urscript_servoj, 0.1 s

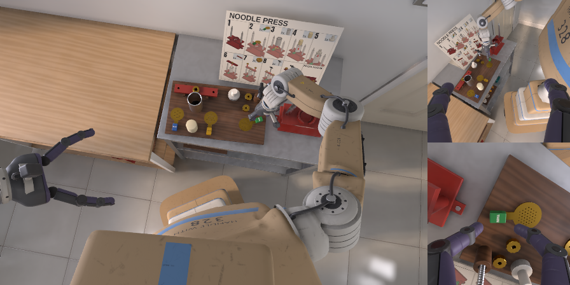R joints 48 44 -76 63 -60 -15 15, 364 -394 848, 0 5 -100, 7 100 5, 44, tips 0 -31 146, 0 30 146. L joints 100 53 -58 127 -61 34 -172, 288 97 1365, -3 -77 -64, -100 5 -1, 126, tips 0 75 146, 0 -74 147. Torso joints 688. Base. Camera 142 -100 1921, 18 -7 -98, -38 -92 0
servoj([0.8347, 0.7693, -1.3311, 1.1067, -1.0427, -0.2626, 0.2573]) # right
rq_move(167) # right
set_thumb([0.000, -0.031, 0.146]) # right
set_index([0.000, 0.030, 0.146]) # right
servoj([1.7408, 0.9166, -1.0182, 2.2251, -1.0630, 0.5956, -2.9958]) # left
rq_move(0) # left
set_thumb([0.000, 0.075, 0.146]) # left
set_index([0.000, -0.074, 0.147]) # left
set_torso([0.688])
set_base([0.000, 0.000, 0.0000])

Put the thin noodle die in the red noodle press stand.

servoj([0.8036, 0.6896, -1.3593, 0.9468, -0.9610, -0.2242, 0.1757]) # right
set_thumb([0.000, -0.030, 0.146]) # right
servoj([1.7404, 0.9163, -1.0190, 2.2233, -1.0633, 0.5959, -2.9973]) # left
set_base([0.000, 0.000, 0.0001])
